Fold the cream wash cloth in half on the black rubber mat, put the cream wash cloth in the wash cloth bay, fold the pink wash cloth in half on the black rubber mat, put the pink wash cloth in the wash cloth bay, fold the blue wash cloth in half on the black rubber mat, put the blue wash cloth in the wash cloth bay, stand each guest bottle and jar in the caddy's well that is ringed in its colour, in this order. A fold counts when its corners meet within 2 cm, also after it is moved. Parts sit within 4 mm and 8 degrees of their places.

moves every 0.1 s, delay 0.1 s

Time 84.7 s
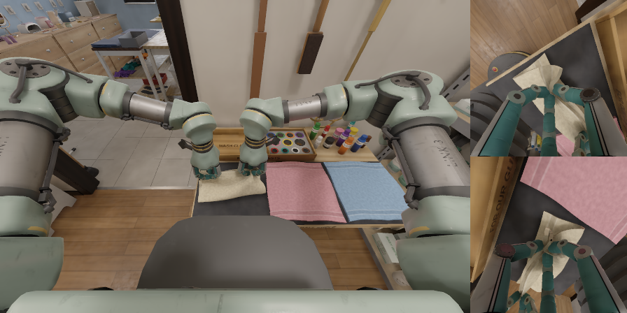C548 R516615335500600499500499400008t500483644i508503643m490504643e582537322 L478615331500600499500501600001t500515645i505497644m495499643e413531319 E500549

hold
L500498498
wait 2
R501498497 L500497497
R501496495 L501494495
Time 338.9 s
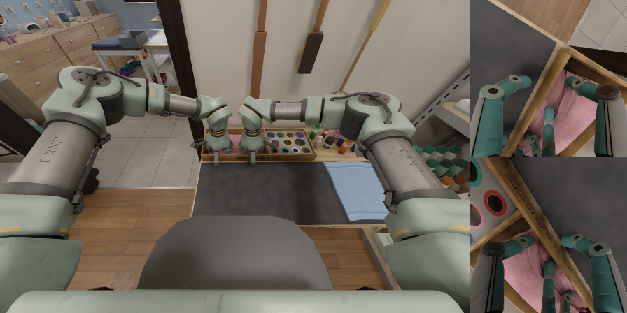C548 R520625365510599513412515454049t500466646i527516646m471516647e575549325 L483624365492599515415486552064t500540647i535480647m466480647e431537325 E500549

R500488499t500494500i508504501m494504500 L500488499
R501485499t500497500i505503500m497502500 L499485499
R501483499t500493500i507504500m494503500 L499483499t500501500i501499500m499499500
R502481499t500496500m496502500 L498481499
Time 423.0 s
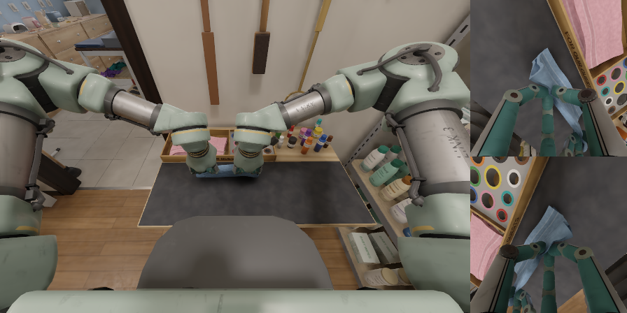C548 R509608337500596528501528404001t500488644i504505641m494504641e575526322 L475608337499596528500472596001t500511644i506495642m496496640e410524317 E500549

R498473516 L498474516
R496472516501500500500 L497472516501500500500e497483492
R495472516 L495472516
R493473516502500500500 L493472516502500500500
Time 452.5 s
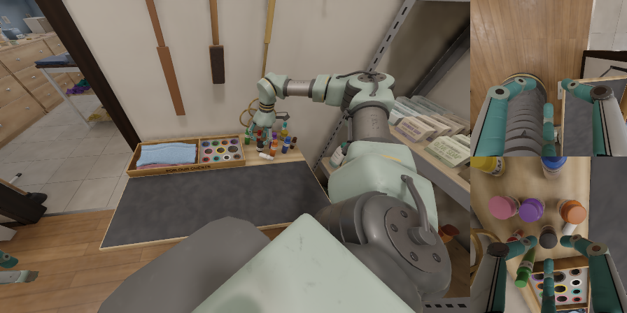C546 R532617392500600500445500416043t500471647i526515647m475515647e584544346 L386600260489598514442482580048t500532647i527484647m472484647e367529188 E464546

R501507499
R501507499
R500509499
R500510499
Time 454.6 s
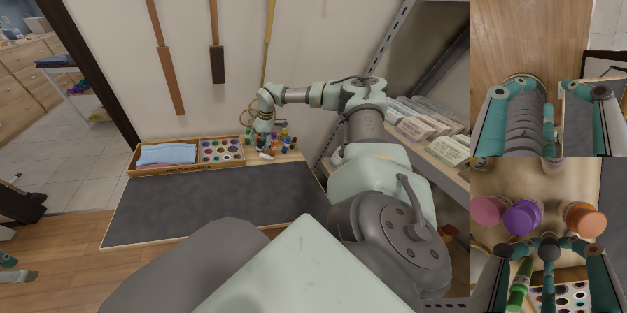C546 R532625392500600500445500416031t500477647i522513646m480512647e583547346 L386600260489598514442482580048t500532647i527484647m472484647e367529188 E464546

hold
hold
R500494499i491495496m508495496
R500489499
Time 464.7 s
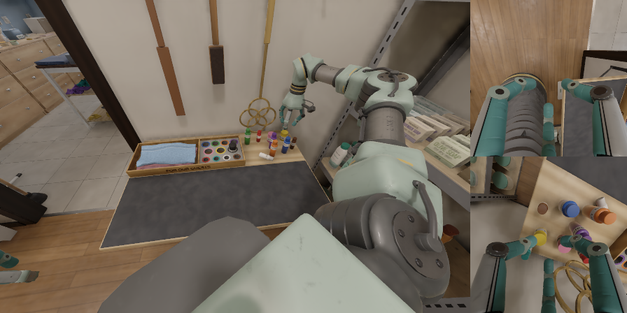C546 R564606408499600500400499503044t500470647i526515646m474515647e589542342 L386600260489598514442482580048t500532647i527484647m472484647e366529188 E464546

R504505515500515499500
R502511513500513500500
R501516511501511500500
R500519507
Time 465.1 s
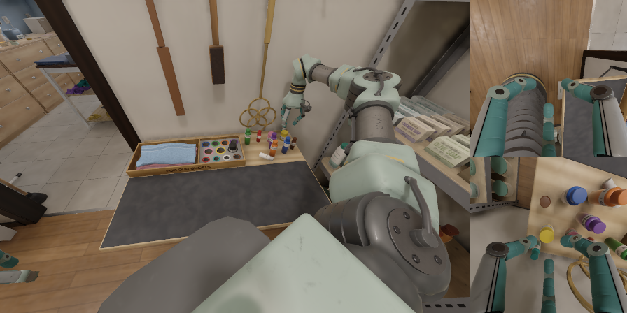C546 R565609413500600499402500518044t500470647i526515646m474515647e584544345 L386600260489598514442482580048t500532647i527484647m472484647e366529188 E464546

R500519504501504500500
R500517501500502500500
R500515499
R500510499
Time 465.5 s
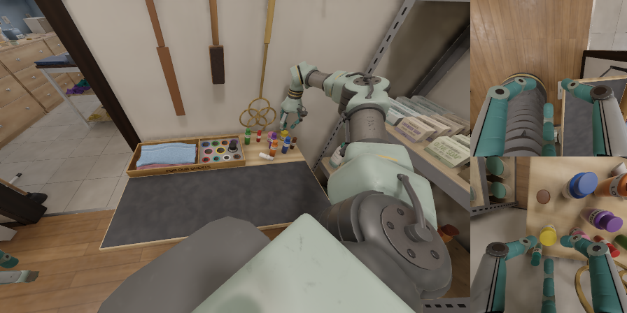C545 R563610419500600500402500521044t500470647i526515646m474515647e581542351 L386596264489598514442482579048t500532647i527484647m472484647e367524191 E464546

hold
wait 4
R500498498
R499498497
hold
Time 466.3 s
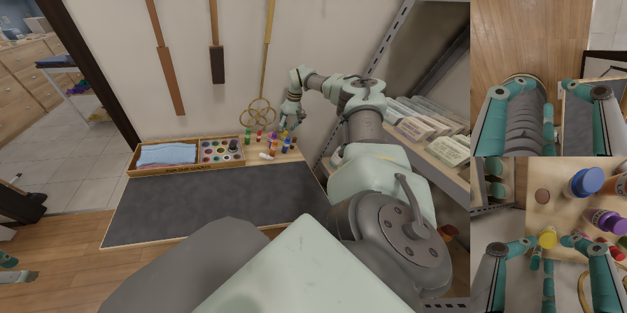C546 R565617414500600500402500522044t500470647i526515646m474515647e582548346 L386600260489598514442482580048t500532647i527484647m472484647e366529188 E464546

hold
hold
R500498499
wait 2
R501501498
R501504498
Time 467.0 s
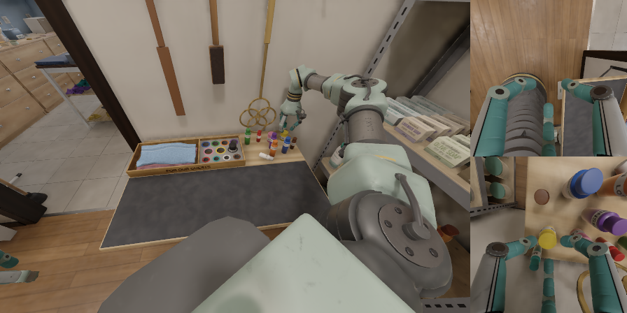C546 R565617414500600500403500522044t500470647i526515646m474515647e583548346 L386600260489598514442482580048t500532647i527484647m472484647e366529188 E464546

R501506498
R501507499
R500508499
R500510499
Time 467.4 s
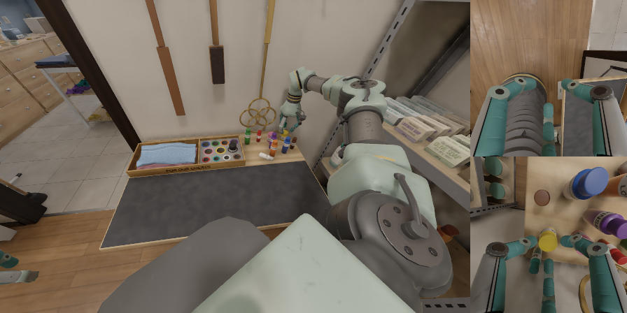C546 R565619414500600500403500522044t500470647i526515646m474515647e582549346 L386600260489598514442482580048t500532647i527484647m472484647e366529188 E464546

R500511498
R500511498
R500510499
R500509499
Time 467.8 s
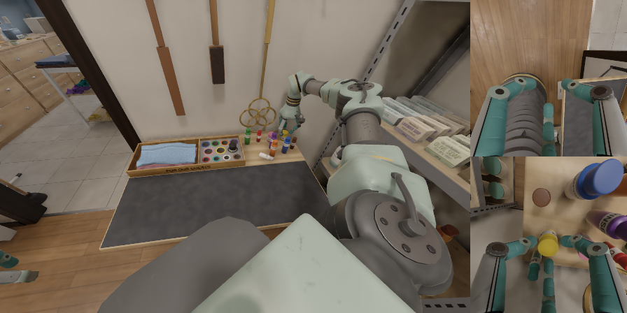C546 R565623414500600500402500522044t500470647i526515646m474515647e582551347 L386600260489598514442482580048t500532647i527484647m472484647e366529188 E464546

hold
hold
R500499498
Rt500505500i497498500m504498500
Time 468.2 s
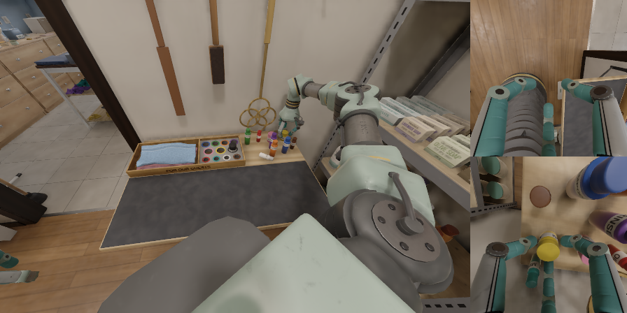C545 R563621419500600500402500521044t500470647i526515646m474515647e581547352 L386596264489598514442482579048t500532647i527484647m472484647e367524191 E464546

Ri496497500m504497500
Rt500505500m504497500
Rt500505500i496498500m505497500
Rt500505500i496498500m505497500
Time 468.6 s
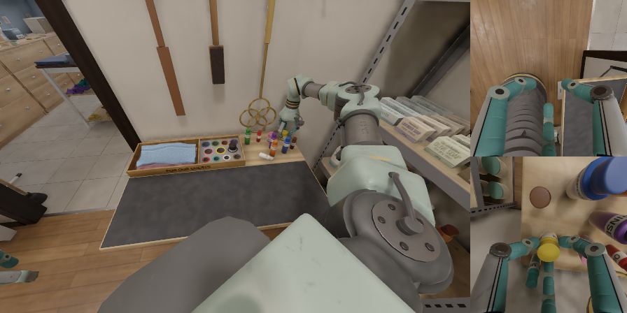C546 R565625414500600500403500522035t500475647i522513646m478513647e582551347 L386600260489598514442482580048t500532647i527484647m472484647e366529188 E464546

Rt500501500i496498500m501500500
Rt500503498i496498498m504497498
Rt500507497i492495496m509495496
Rm509495496
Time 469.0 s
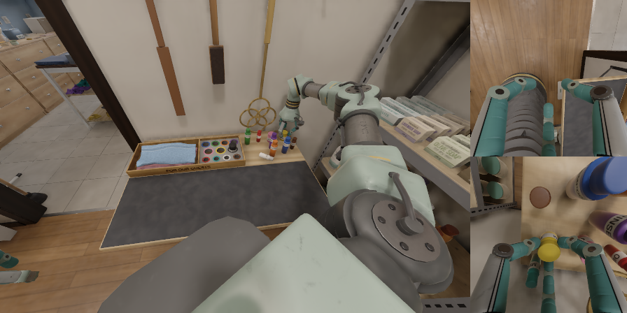C546 R565625414500600500402500522032t500476647i521512647m479512647e582551347 L386600260489598514442482580048t500532647i527484647m472484647e366529188 E464546

hold
hold
hold
R500495499
R500491499
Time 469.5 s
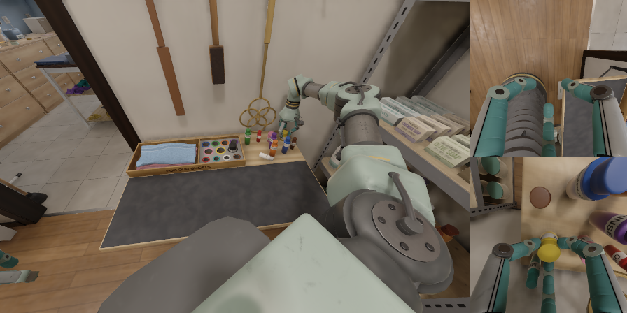C545 R563620419500600500402500521031t500477647i520512646m479512647e581547352 L386596264489598514442482579048t500532647i527484647m472484647e367524191 E464546

R500486499
R500484498
R500481498
R500480498
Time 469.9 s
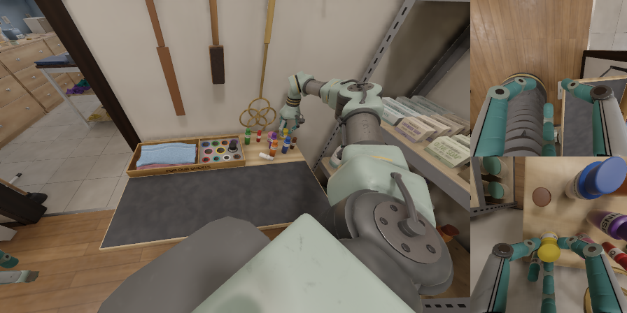C545 R564617419500600500402500521031t500477647i520512646m479512647e581545352 L386596264489598514442482579048t500532647i527484647m472484647e367524191 E464546

R500478498
R499477498
R500475497500499500500
R500474496500498500500
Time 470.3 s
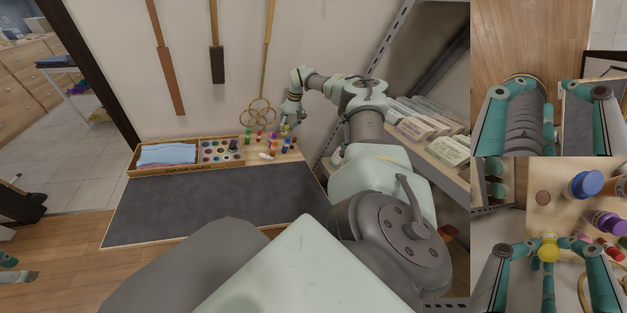C545 R564610419500600500402500521031t500477647i520512646m479512647e582542351 L386596264489598514442482579048t500532647i527484647m472484647e367524191 E464546

R500473495500496500500
R499473493500494500500
R498472489500491500500
R496473486500489500500
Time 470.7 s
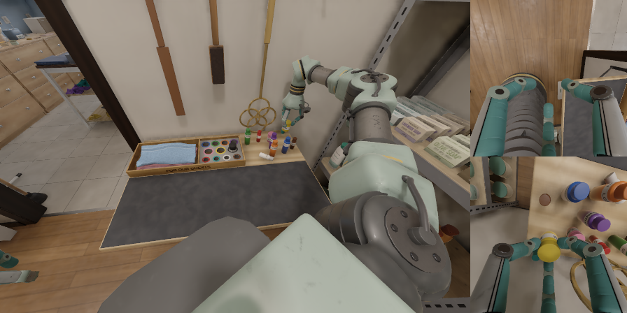C545 R563602417500600500401500516031t500477647i520512646m479512647e584539350 L386596264489598514442482579048t500532647i527484647m472484647e367524191 E464546

R493477483500486500500
R488482481500484500500
R482488480500482500500
R478493480500482500500e504494497
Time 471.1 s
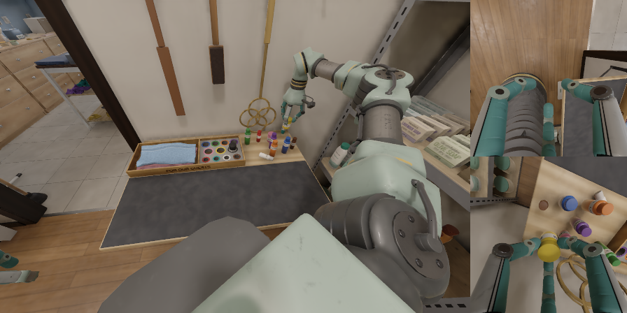C546 R562601407500600500400500501031t500477647i520512646m479512647e589541342 L386600260489598514442482580048t500532647i527484647m472484647e366529188 E464546

R474496480500482500500
R471497481500483500500
R469498483500484500500
R468498484500485500500
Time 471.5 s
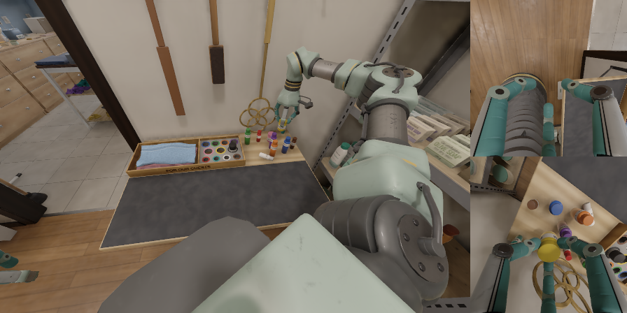C546 R554600402500600500402500482031t500477647i520512646m479512647e590539341 L386600260489598514442482580048t500532647i527484647m472484647e366529188 E464546

R466498486500486500500
R466498486500487501500
R465498487500487501500
R465498487500488501500
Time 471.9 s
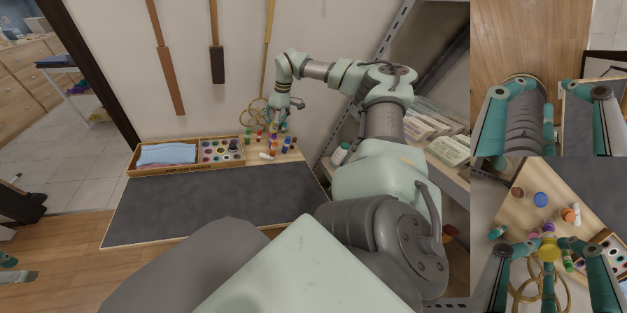C546 R543600398500600500406500467031t500477647i520512646m479512647e588539342 L386600260489598514442482580048t500532647i527484647m472484647e366529188 E464546

R464498488500489500500
R464498489500489500500
R464498490500490500500
R464498490500490500500
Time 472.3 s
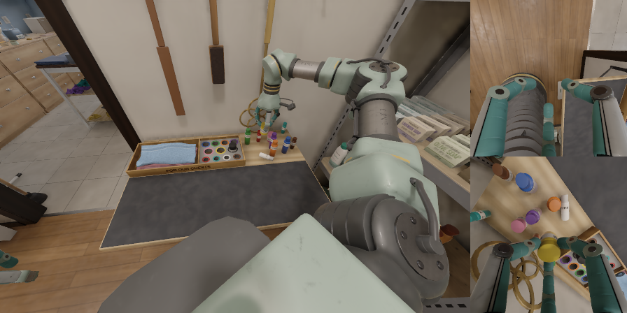C546 R532600394500600500410500456031t500477647i520512646m479512647e582537345 L386600260489598514442482580048t500532647i527484647m472484647e367529188 E464546

R464498490500491500500
R464499490500491500500i494495497
R464499491500491501500e474493509
R465499492500491501500e473494509
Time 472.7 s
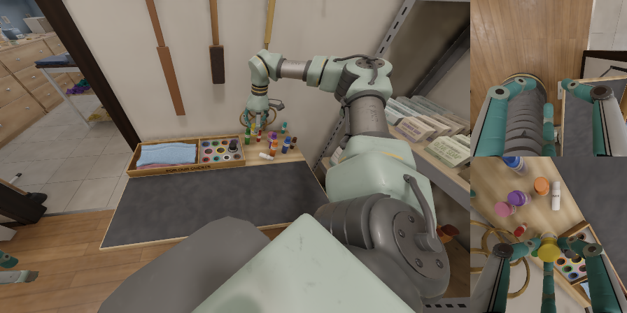C546 R520600392500600500415500447031t500477647i521512646m479512647e576536348 L386600260489598514442482580048t500532647i527484647m472484647e367529188 E464546

R466500492500492500500
R466500492500492500500
R467501493500493500500
R467502493500493500500
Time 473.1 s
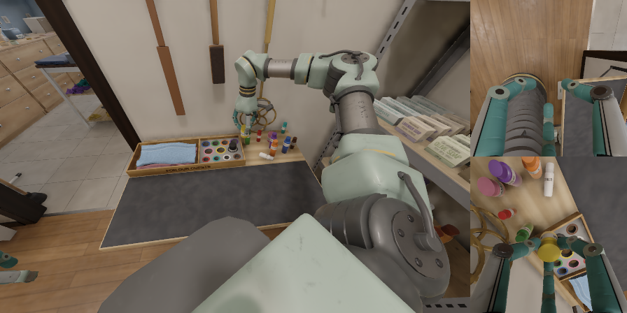C546 R507598384500600500421500439031t500477647i521512646m480512647e566532345 L385597254489598514442482579048t500532647i527484647m472484647e366526181 E464546

R468504493500493500500
R469505494501493501500
R471506494501494501500
R472507495500495501500
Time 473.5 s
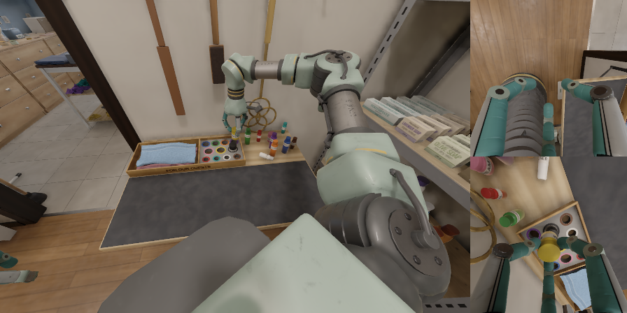C546 R500604389500600500425500434031t500477647i521512646m480512647e561537353 L387602262489598514443482580048t500532647i527484647m472484647e367531189 E464546

R473508495500495500500
R475510495500495500500
R477511495500495500500
R479512496500496500500
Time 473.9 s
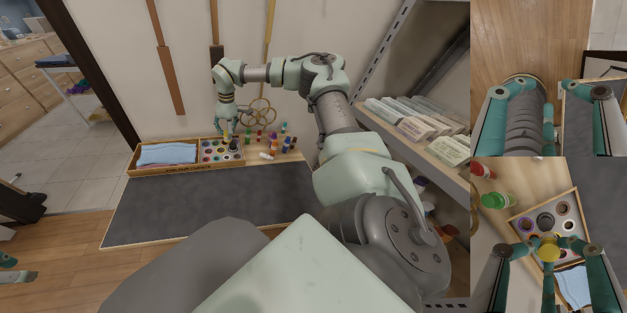C546 R489603381500600500429500429031t500477647i521512646m480512647e551534349 L385597254489598514442482579048t500532647i527484647m472484647e366526181 E464546

R482514496500497500500
R485515497501497500500
R489516497
R492516498500498500500
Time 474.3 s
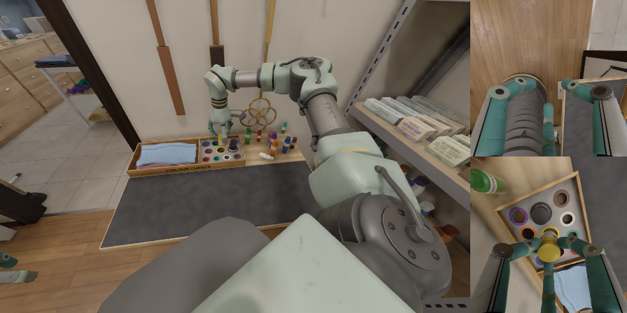C546 R487613387500600500431500428031t500477647i521512646m480512647e549541355 L387602262489598514443482580048t500532647i527484647m472484647e367531189 E464546

R494515498
R496514499500499501500
R498513499
R500511499
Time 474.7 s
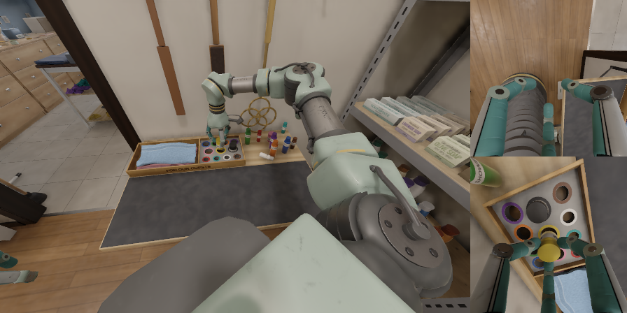C546 R485618387500600500432500427031t500477647i521512646m480512647e547544356 L387602262489598514443482580048t500532647i527484647m472484647e367531189 E464546

R501508499
hold
hold
hold
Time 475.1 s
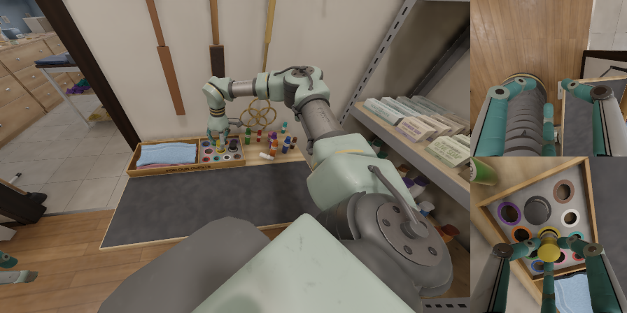C546 R485620387499600500432500427031t500477647i521512646m480512647e547546356 L387602262489598514443482580048t500532647i527484647m472484647e367531189 E464546

hold
hold
hold
R502499500
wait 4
Ri493497497m508495496
R501499498
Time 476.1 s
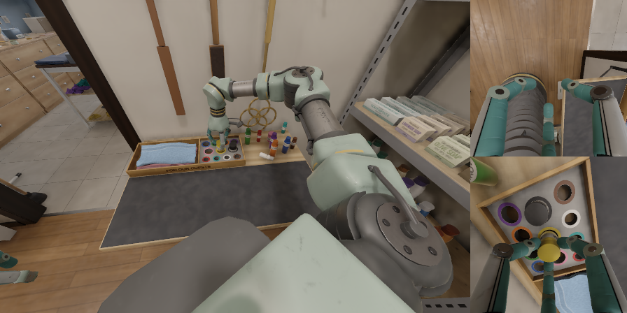C546 R485620387499600500432500427031t500477647i521512646m480512647e547546356 L387602262489598514443482580048t500532647i527484647m472484647e367531189 E464546

hold
R501500498
R501501499
R501502499
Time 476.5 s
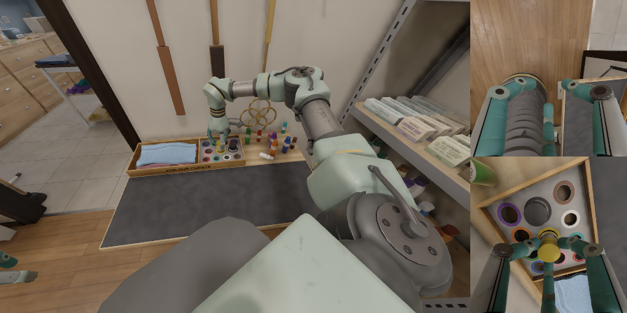C546 R485620387499600500432500427031t500477647i521512646m479512646e547546356 L387602262489598514443482580048t500532647i527484647m472484647e367531189 E464546

R501503499
R500503499
R500504499
R500505500
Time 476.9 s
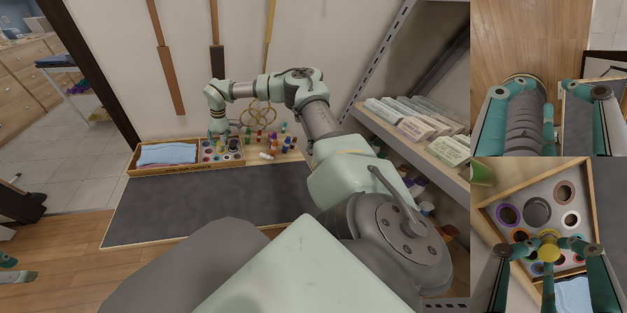C546 R485622387499600500432500427031t500477647i521512646m479512646e547547356 L387602262489598514443482580048t500532647i527484647m472484647e367531189 E464546

R501506500
R501506499
R501505499
R501504499
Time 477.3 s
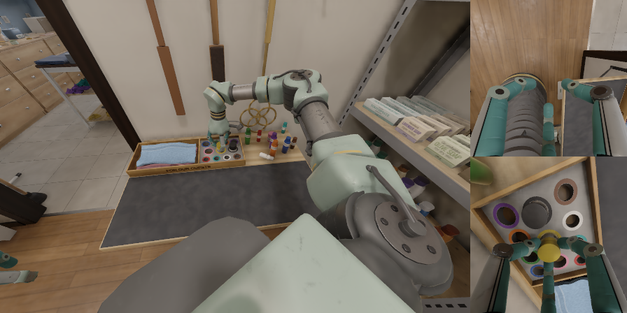C546 R485624387499600500432500427031t500477647i521512646m479512646e547548356 L387602262489598514443482580048t500532647i527484647m472484647e367531189 E464546

R501503499
R501502499i494495498m508495497
hold
hold
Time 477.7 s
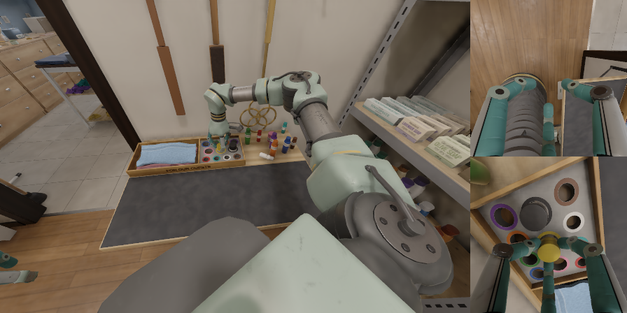C546 R485625387499600500432500427031t500477647i521512646m480512646e547549356 L387602262489598514443482580048t500532647i527484647m472484647e367531189 E464546

hold
Rt500505498i495497498m506496498
Rt500502499i498499499m502499499
Rt500499500i501500500m499500500
Rt500498500i502501500m498501500
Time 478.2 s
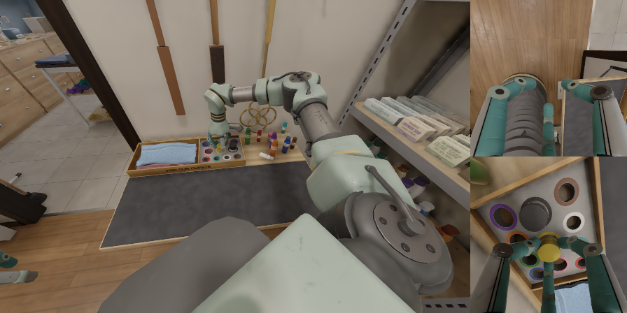C546 R482621380499600500433500426032t500477647i521512646m479512647e544544350 L385597254489598514442482579048t500532647i527484647m472484647e366526181 E464546

Rt500497500i503502500m497502500
Rt500496500i504502500m497502500
Rt500495500m497502500
R500499499
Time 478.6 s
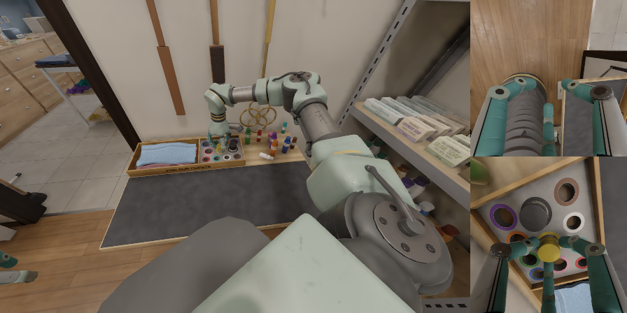C546 R485625387499600500432500427039t500473647i525514647m476514647e547549356 L387602262489598514443482580048t500532647i527484647m472484647e367531189 E464546

Ri501501500
hold
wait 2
R501493499
R501486499
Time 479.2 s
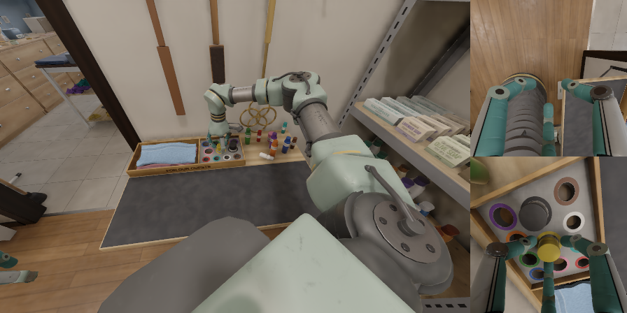C546 R485625387499600500432500427044t500470647i526515647m474515647e547549356 L387602262489598514443482580048t500532647i527484647m472484647e367531189 E464546

R502478500
R503472500
R507468502501501500500
R511466505501502500500t500501500i499499500m501499500
